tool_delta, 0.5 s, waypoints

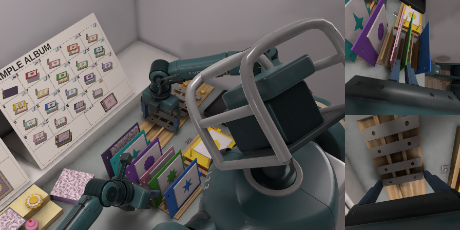R -37 1010 992, -1 100 0, 84 1 -53, 110. L -52 967 677, 53 69 48, 79 -21 -58, 14. Base. Camera 1037, 0 70 71, 100 0 0

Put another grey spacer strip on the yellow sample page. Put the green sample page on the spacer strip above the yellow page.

R500500500500499500486 L500501501500500500486 B500500500
